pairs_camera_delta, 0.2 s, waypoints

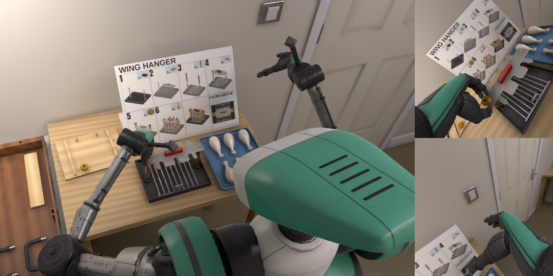R 199 -227 1304, -65 3 76, 61 -57 55, 96, tips 15 -12 123, 21 106 124, 4 106 125, -13 107 122, -28 104 102. L -189 59 1293, -8 65 75, -5 75 -66, 27, tips 15 -25 125, 24 -67 125, 6 -67 125, -10 -39 63, -21 -39 58. Base. Camera 1166, 8 -65 -76

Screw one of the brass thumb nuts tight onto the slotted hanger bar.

R: position x=+1 y=+0 z=+0 rotation rx=-0.4 ry=+0.2 rz=-0.2 index index_x=+0 index_y=+0 index_z=+0 ring ring_x=+0 ring_y=+0 ring_z=+0 | L: position x=+0 y=+0 z=+0 rotation rx=+2.4 ry=-19.4 rz=-22.7 grip=-1 thumb thumb_x=+0 thumb_y=+0 thumb_z=-1 index index_x=+0 index_y=+0 index_z=+0 middle middle_x=+0 middle_y=+0 middle_z=+0 ring ring_x=+0 ring_y=+0 ring_z=+2 little little_x=+0 little_y=+0 little_z=+1 | base forward=+0 left=+0 turn_left=+0.0
